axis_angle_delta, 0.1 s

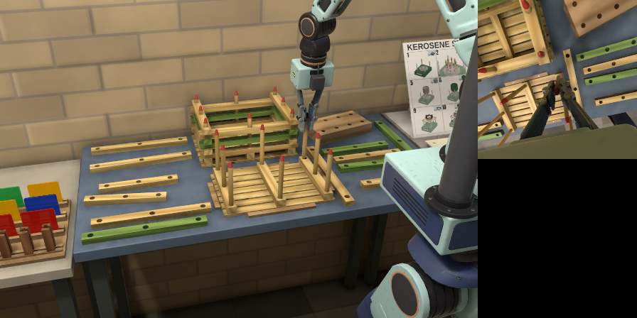R 466 189 139, 11 -1 -99, 1 -100 1, 11. Base. Camera -641 627 726, 84 -19 -51, -22 -97 -1

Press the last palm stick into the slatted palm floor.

position: 0.0 -0.1 -1.1; rotation: 0.92 -0.11 0.38 0.1; gripper: 0.0
